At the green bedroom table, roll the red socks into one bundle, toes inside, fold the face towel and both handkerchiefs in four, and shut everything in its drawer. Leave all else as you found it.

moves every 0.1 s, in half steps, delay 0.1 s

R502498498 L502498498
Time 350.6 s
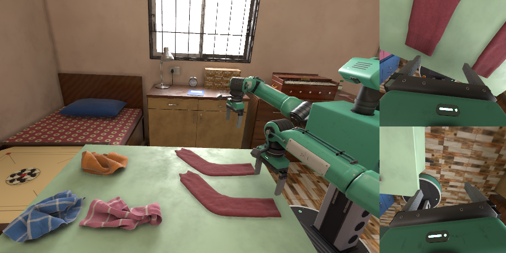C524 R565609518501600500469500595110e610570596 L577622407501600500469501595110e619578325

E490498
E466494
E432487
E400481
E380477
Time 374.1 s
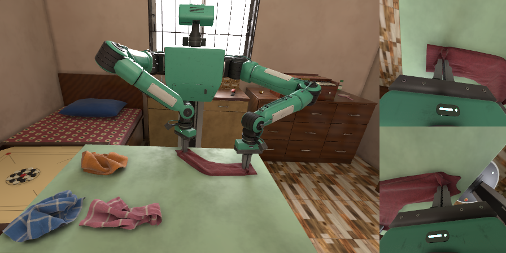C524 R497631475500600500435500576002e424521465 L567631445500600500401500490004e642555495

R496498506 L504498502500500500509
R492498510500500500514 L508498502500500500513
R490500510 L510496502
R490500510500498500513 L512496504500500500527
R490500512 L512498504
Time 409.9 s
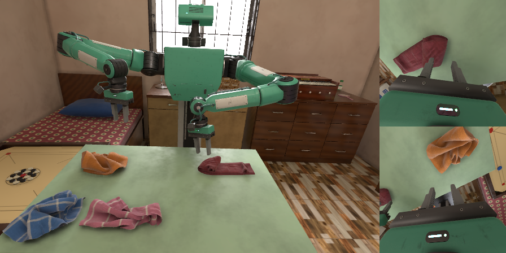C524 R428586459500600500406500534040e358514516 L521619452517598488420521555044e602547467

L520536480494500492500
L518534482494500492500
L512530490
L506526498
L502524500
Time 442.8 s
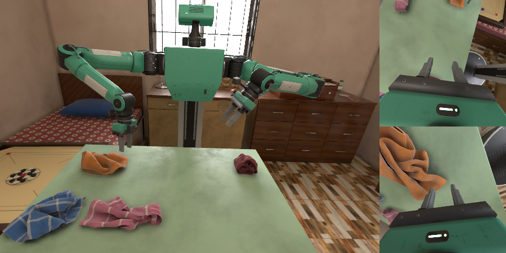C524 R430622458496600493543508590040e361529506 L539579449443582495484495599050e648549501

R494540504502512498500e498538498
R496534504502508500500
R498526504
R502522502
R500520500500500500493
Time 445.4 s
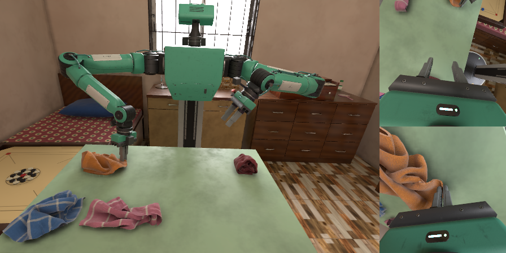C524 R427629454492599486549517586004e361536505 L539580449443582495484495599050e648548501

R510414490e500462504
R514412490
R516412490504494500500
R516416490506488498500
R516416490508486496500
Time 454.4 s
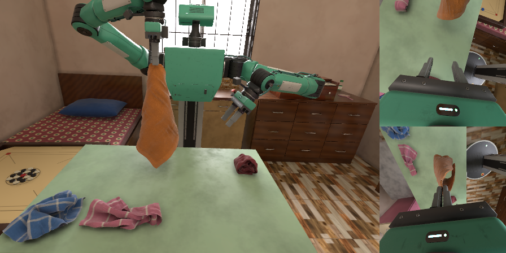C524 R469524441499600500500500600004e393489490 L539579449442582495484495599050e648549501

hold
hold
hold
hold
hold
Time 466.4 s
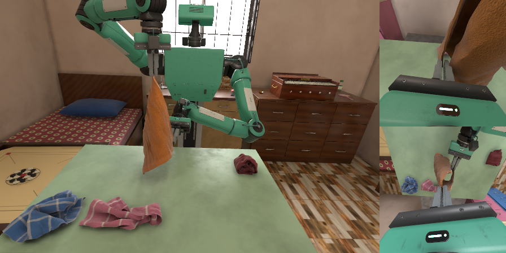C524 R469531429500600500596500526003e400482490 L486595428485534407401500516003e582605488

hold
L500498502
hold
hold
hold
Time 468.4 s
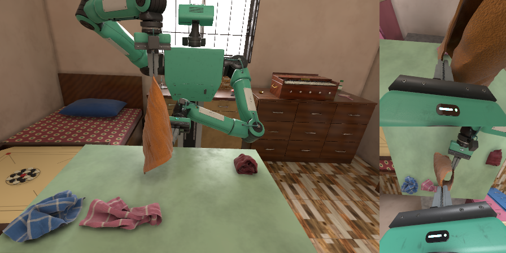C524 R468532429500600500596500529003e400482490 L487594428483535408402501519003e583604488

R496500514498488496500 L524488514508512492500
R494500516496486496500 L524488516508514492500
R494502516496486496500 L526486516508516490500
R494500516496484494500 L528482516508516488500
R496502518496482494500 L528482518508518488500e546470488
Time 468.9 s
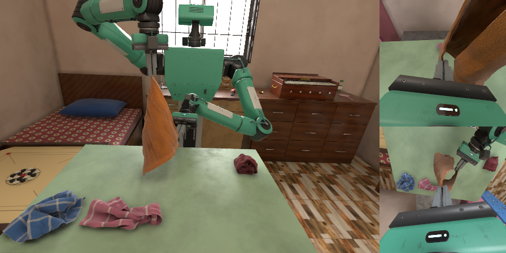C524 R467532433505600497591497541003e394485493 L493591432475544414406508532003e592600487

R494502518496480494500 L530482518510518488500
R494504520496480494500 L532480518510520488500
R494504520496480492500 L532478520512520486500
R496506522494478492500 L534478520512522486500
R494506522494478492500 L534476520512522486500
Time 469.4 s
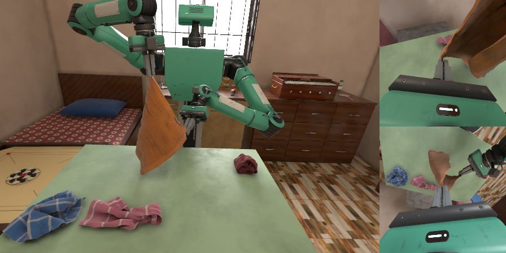C524 R465534437512599494582494557003e386489496 L501586437465556424414514550003e605591484

R496508522494478492500 L534476522512522486500
R496508522494476492500 L534474522512522484500
R496510522494476494500 L534474524514524484500
R498510522494476492500 L534472524514524484500
R498510524494476492500e476518512 L534472524514524484500
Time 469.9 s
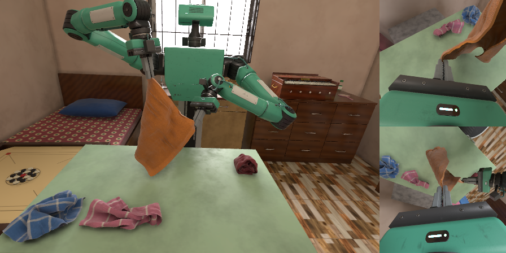C524 R464537442521597492567492574003e378494499 L510580442460569440429518568003e616580483

R498512524494474492500 L534470524514524484500
R498512524494474492500 L532468524514524484500
R500514524494476492500 L532468524512524484500
R500512524494476492500 L530470522512524484500
R502512524494476492500 L532468524514524484500
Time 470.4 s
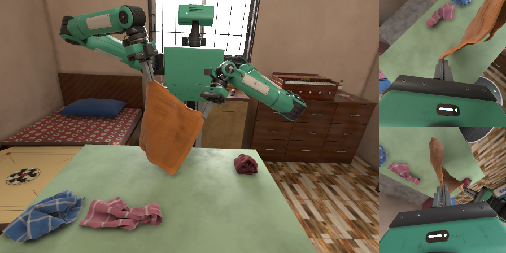C524 R463541448529595492549492587003e372500503 L518572448459581457448518584003e623568483

R502514522494476492500 L530468524514524484500
R502514524494476492500 L528468524512524484500
R504514524494476492500 L526470522512522484500
R504514522496476494500 L524468522512522484500
R504514520496478494500 L524468522512522486500
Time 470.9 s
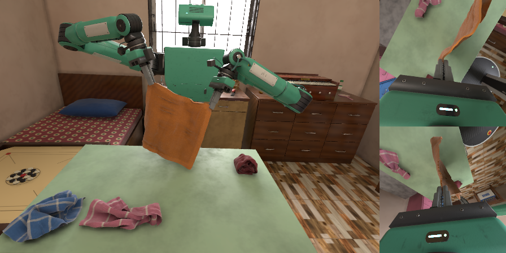C524 R464545453537593495529494596003e367506505 L525564454465590475469514594003e625559481

R506514520494478492500e490514508 L522470522512522486500
R506514522494480492500e490514508 L520472520512520486500e500466492
R506514522496482494500 L518472520510518488500e502456494
R506512518496482494500 L518472518510518488500e510446498
R508512518496482494500 L518474518510518488500e510442500
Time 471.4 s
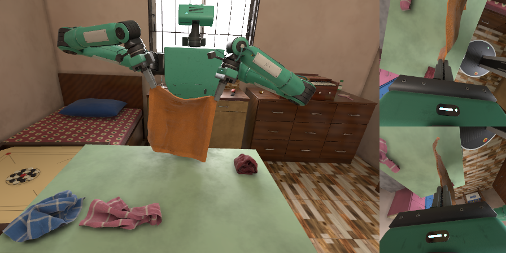C524 R466549458543590498512497599003e364511507 L530557458472596490487507599003e626548480

R508512516496484496500 L516474516510516490500e506448500
R506510516496486496500 L514478516508514490500e500462498
R506510514496486496500 L512480514508512492500e498466498
R506508512496488496500 L510480512506512494500e500472498
R504504508498492498500e500504498 L506488510504508496500e500482500
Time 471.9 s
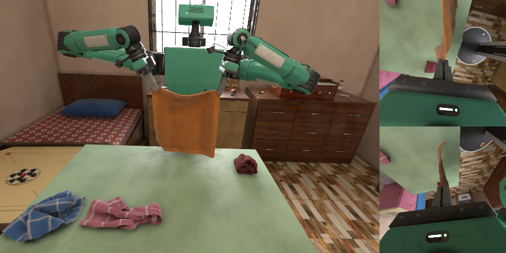C524 R467552461547588500500500600003e363513508 L533551462479598500499500600003e627537480

Re500504498 L504496506
R502498502
hold
hold
hold
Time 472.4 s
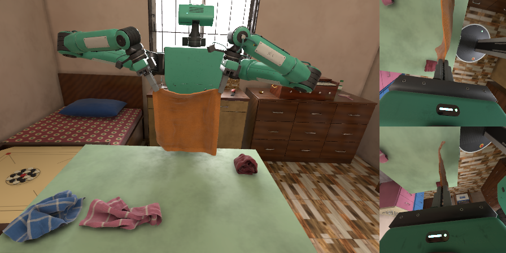C524 R467552461547588501499500600003e363514508 L533551462479598500500500600003e627536480

hold
L500498504
hold
hold
L500498502
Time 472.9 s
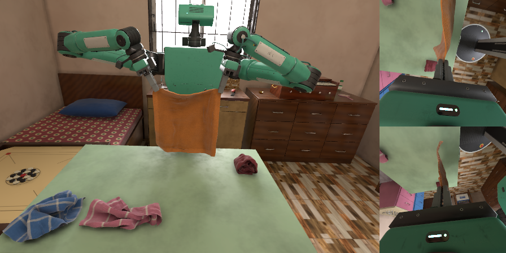C524 R467552461547588501499500600003e363514508 L533551462479598500500500600003e627536480

hold
hold
hold
hold
hold
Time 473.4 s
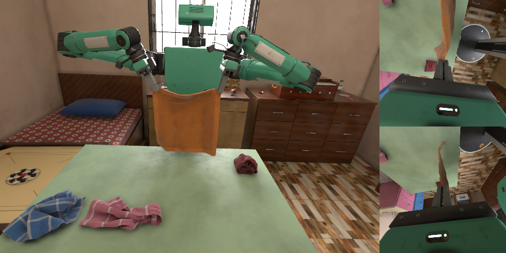C524 R467552461547588501499500600003e363514508 L533551462479598500500500600003e627536480

hold
hold
hold
hold
hold
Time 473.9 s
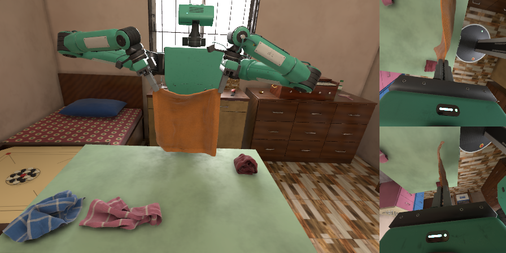C524 R467552461547588501499500600003e363514508 L533551462479598500500500600003e627536480

hold
hold
hold
hold
hold
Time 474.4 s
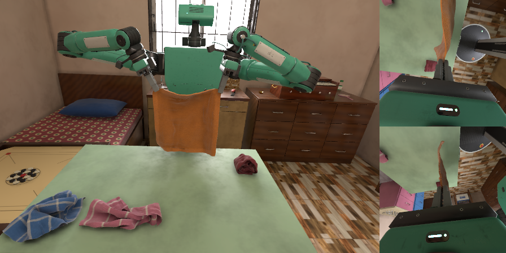C524 R467552461547588501499500600003e363514508 L533551462479598500500500600003e627536480

hold
hold
R500506524504500500500 L502506524504500500500e506490506
R500512546508500500500 L502512546510500500500e514482512
R498514558512500500500 L502516558512500500500e514488512
R498514556512498500500 L502514556512500500500
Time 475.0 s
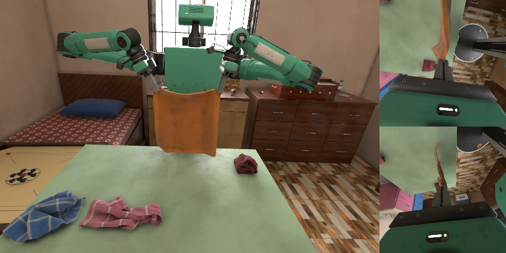C524 R467554468547588505500495600003e361515510 L533554469479598505499495600003e629534482

R500516554512498500500 L502516554512500500500
R500516554514500500500 L502516554514500500500
R498514554514500500500 L502516554514502500500
R498516556512500500500 L502516554512502500500
R500516556512498500500 L502516554512500500500
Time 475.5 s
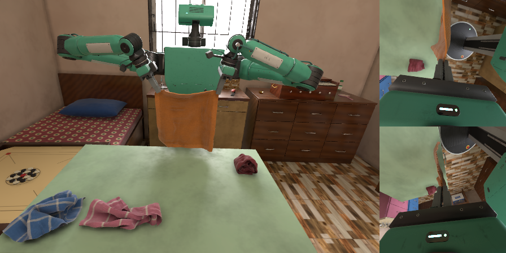C524 R467559482547587515500484599003e358518514 L534558483480597515500484599003e631537483

R500516552512498500500 L502514554514500502500
R500514542512500500500e496504508 L502516544514500502500
R500514530512500500500 L502516530512500500500
R500516506 L502516506
R500518482 L500516482504500500500
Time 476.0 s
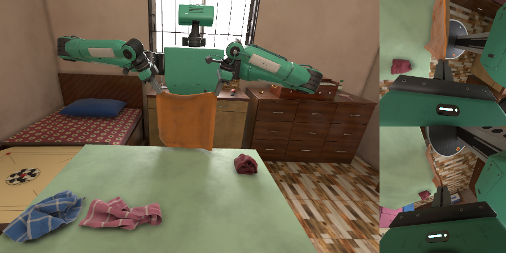C524 R466563491547585523499475597003e357520516 L534562491479595524499475597003e633540484

R500518462 L500518462
R500516450 L502516450500500500500
R502516446 L502516446
R502516446 L502516444
R502518446e518498470 L500518446e492506494
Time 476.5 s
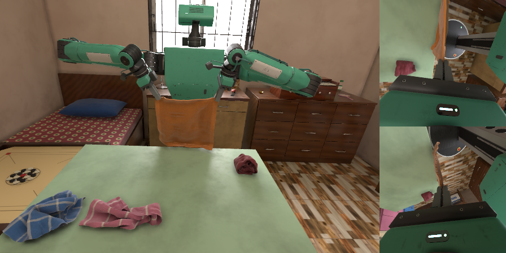C524 R466568478547585523499474597003e360522510 L534567478479594526500474596003e631544483

R502520446 L500518446
R502522448 L502522448
R500526450 L502526450
R500526450 L500526452
R502526452 L500526452
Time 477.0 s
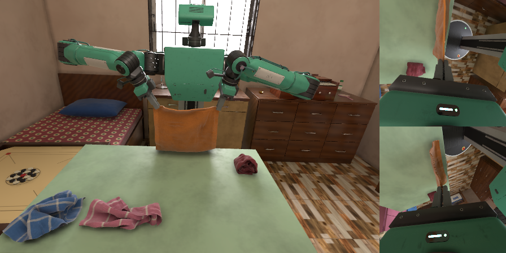C524 R466574465547585523499474597003e364523503 L534573466479594526500474597003e629547482

R502526452 L502528452
R502528452e520508472 L502528452
R500528452e522506472 L502528452
R500530454 L500528454498500500500
R500532456496500502500 L500530456494500500500
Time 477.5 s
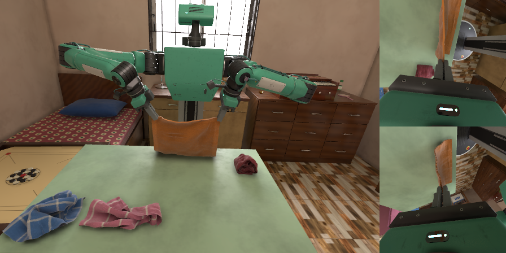C524 R466582451547585524499474597003e369526496 L534581451479594525500474597003e625550480

R502530458490502500500 L500530458490500500500
R502530460488502500500 L502532458488500500500
R502532460486500500500 L502532460488500500500
R500534458486500500500 L500532460486500500500
R500534458488500500500 L500532460486500500500e492506496
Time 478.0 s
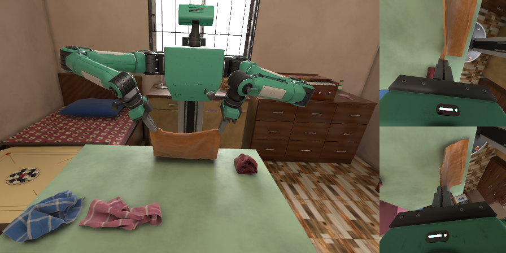C524 R467590440547587516499482598003e372529492 L534589441479596517500482598003e623554479

R500532460488500500500 L502532460488500500500e492506496
R502532460486500500500 L502532460488500500500
R502532460486500500500 L500532458486500500500e490522498
R502532460488500500500 L500534460486500500500e488526498
R500532460488500500500 L500532460486500500500e488522498
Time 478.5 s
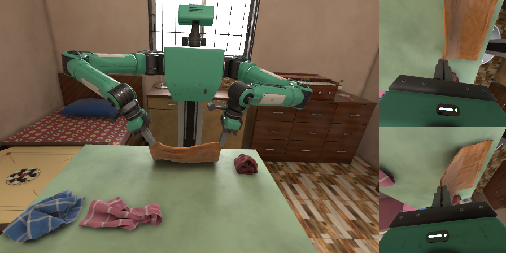C524 R467599429547588507499493600003e376534488 L534598430479598507500493600003e621557478

R500528462488500500500 L502530462488500500500
R500518476490500500500 L502518476492500500500
hold
hold
hold
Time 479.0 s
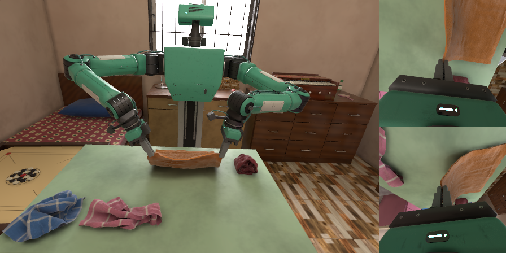C524 R466605422547588501499500600003e377536487 L534604423479598500500500600003e620559478

hold
hold
R500498524492500504500 L500498524490500500500
R500496546486502506500e480480520 L498496546482500500500
R498494560482502506500e476476526 L500494562480500500500
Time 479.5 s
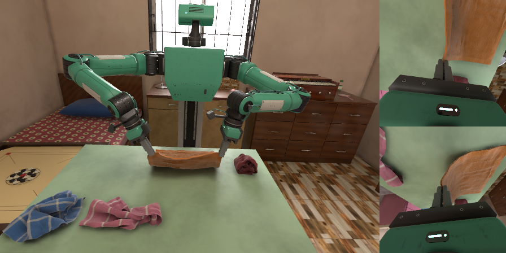C524 R466605427545589496500504600003e375533489 L534604427480598494500506600003e623560480

R498494560484500506500 L500494560482500502500
R498498556484500508500 L500500556482500502500
R500502554484500508500 L498502554482500500500
R498508554484500508500 L500506556480500500500
R498512556484502506500 L500510560480500500500e524506524
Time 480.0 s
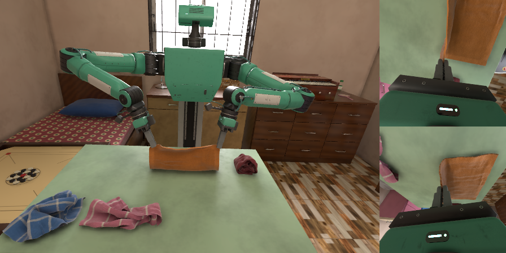C524 R466605441539590482499519598003e368530496 L534604442479595477499523597003e632562487

R500516556482502506500 L500516560480500500500
R500518556482502508500 L500518558480500500500
R500522554482502508500 L500522556480500500500
R500524550482502508500 L500522554478500500500
R498528546484502506500 L500528550480500500500
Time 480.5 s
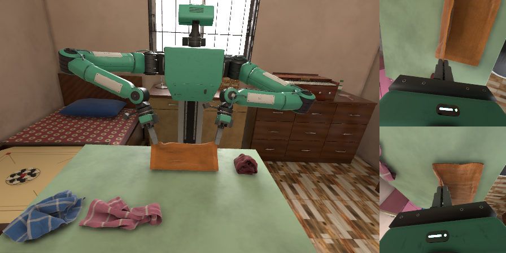C524 R466611456532588466500536593003e365532500 L534610458479588458499542591003e636566493

R498530544486502506500 L500530548484500500500
R500532540488502506500 L500532544486500500500
R500534538488502504500 L500536542486500500500
R500536536488502504500e502534498 L500536540486500500500
R500534536488502504500e504532496 L500534538486500500500
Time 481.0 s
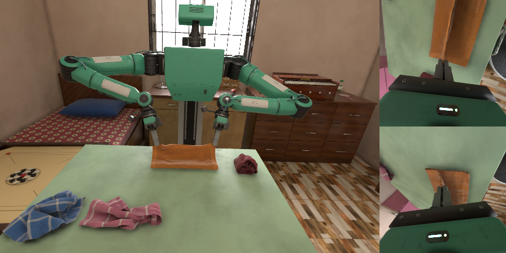C524 R465619465528586457500545589003e364541501 L534618467479583448499553585003e637575498

R502530530490500504500 L500530534488500500500
R500530526492500504500 L500530528490500500500
R500528522492502502500 L500528522492500500500
R500528522494502502500 L502526520494500500500
R500526520494502502500 L502526520494500500500e500514510
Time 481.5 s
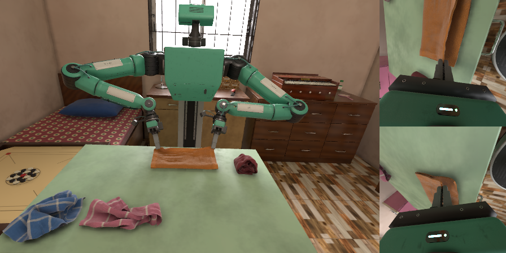C524 R465628472525583450499552586003e365550501 L534627475479578441499560580003e637582503

R500524518494500502500 L500524520494500500500
R500514512 L500516512
R500504506
hold
L500498502
L500498502498500500500
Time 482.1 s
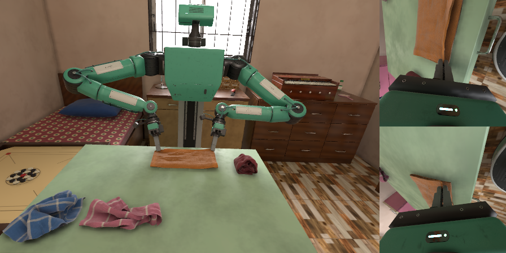C524 R465630473525582449499553585003e366554501 L534630476479577440499561579003e637584505

R500500504 L500498504
R498500506500500500510 L502498506500500500510
R498498504500500500506 L502496504500500500507
R498496500500502500506 L502494498500500500507
R500494494 L500494496
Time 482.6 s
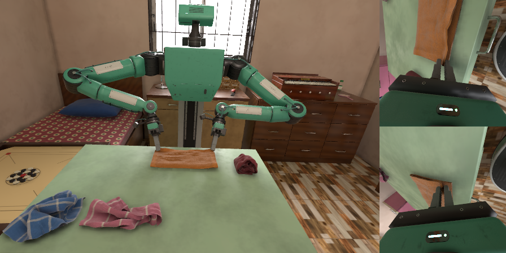C524 R465630474524582448500554584018e365553502 L534629477479577440499561579010e638584505

R500494496 L502492496
R492488502 L506488504
R482482512e482482520 L510482514
R476478516e476478528 L512480518
R476476518e476478530 L512482516
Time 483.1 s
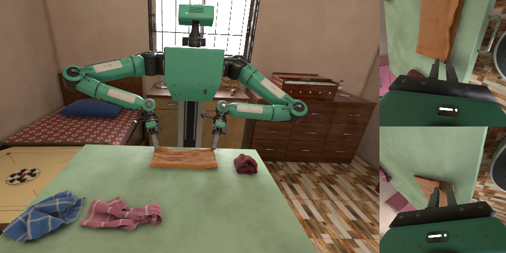C524 R461626475524582448500553585018e362550505 L536626479479577440499561579018e639582506

R478480514
R488488508
hold
hold
L502498502
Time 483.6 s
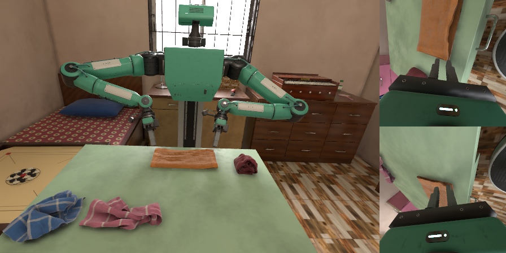C524 R459624476524582448500553585018e359548509 L536625479479577440499561579018e640582506

R500498502
R496496500500498502503 L500496500500498500503
R484488490506496504500 L492490492502490500500
R468478476510494506503 L484480482506480502503
R460470470514494508500 L480474478510474504500
R458470470514492510503 L480474478510472506503
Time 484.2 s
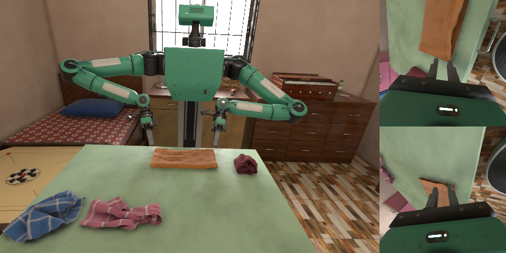C524 R455622473523585453496549587024e356541513 L534622476484579440491559580024e634584501

R460470470514492510500 L478476478510472504500
R460470470514492510503 L478476478510472504503
R460470470514494510500 L474478480508472504500
R462470468512494510500e498468506 L470482482508470504500
R464468468510494508500e502470504 L462488486510470504500
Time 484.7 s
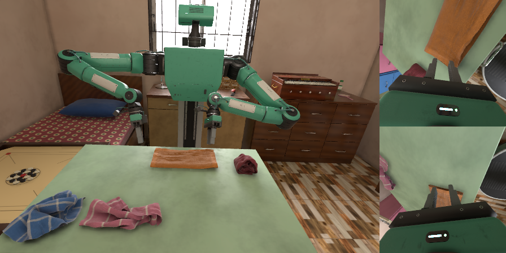C524 R444614465518592466486536592030e354532518 L528617470496583445468551580030e619589491

R466468466510494506500 L458494488510468506500e426518466
R468468466508496506500 L452500492510468506500e424500460
R470466464508496506503 L446500492512468506503e424480452
R470468462508496506500 L442502494512466506500e424472450
R470468462508496506500 L442504494512466506500e426468454
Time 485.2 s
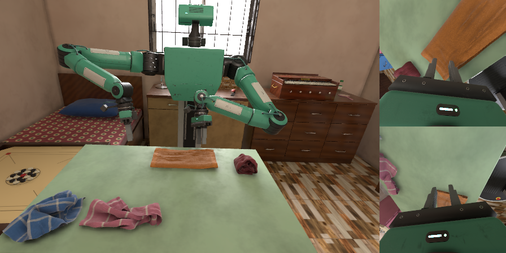C524 R435606456515596475479527594033e354526519 L515616467507589454444541572033e599588480

R470468464508496508500 L444504494512468506500e430464460
R470466464508496506500 L444504494512468506500e432462464
R470466462506496506500 L442504494510468506500e432458466
R470466462506496506503 L442504496510468506503e436458470
R472468464508496506500 L442504496512468506500e436462476
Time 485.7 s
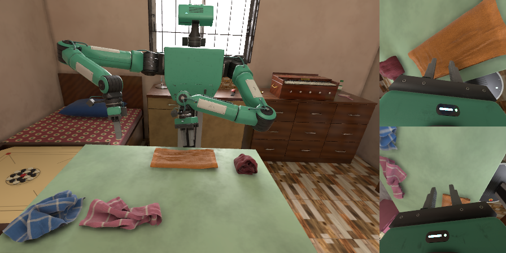C524 R426598444510598484474519595036e356522516 L498618465515593468421531553036e581578470

R472468464508496506500 L442504496512468506500e438458478
R470466464508496506500 L440502494512466506500e438454480
R470466464508494506500 L440502494512466506500e438456484
R470466464508496506500 L440502496512468506500e438458488
R470468462508496508503 L440502496510468506503e442470494
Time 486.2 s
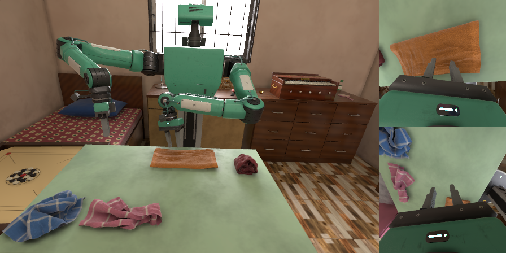C524 R418591435506599491470510595036e360518511 L484619463519597482408524532036e564567466

R470466462508496508500 L442502494510468506500e444496504
R472466464508496506504 L440504494510466506504e444512510
R472466464508496506500 L440504496510466506500
R472470466506496506500 L444502496510470506500
R482478480 L466500498506482504500
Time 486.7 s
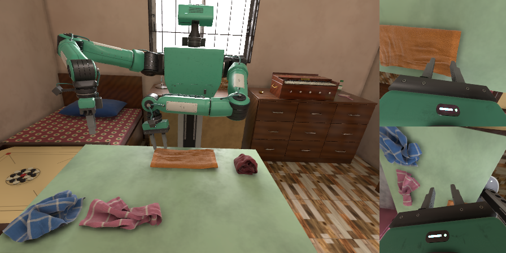C524 R410582425501600499466501594040e365515505 L468620462518598497402518504040e550568468

R496490494500498502500
L500498504500500502500
L502498502
hold
hold
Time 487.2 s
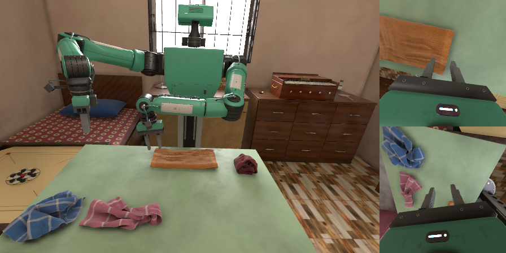C524 R409581423500600500465500594040e365514504 L464621461516599500401516500040e548568468

L502496500
L504496500
hold
hold
hold
L502514502500500500497
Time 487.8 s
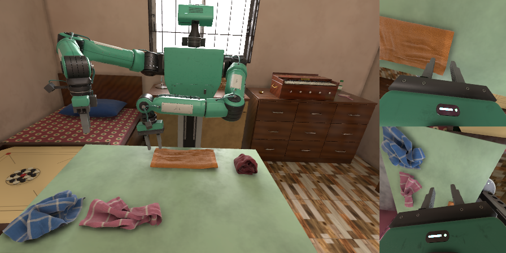C524 R409581423500600500465500594040e365514504 L465620461516599500401516500040e549568468

L502530500
L504540500
L504538500498500502500
L504532502
L502524502
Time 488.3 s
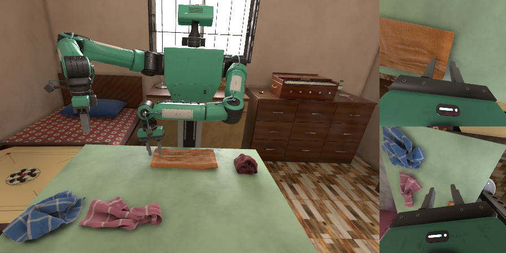C524 R409581423500600500465500594040e365514504 L465630461516599499401516500037e549573470

L502522502
L502520502500500500493
L504512502500500498500
L506504502500500496494
L510504502500500492500
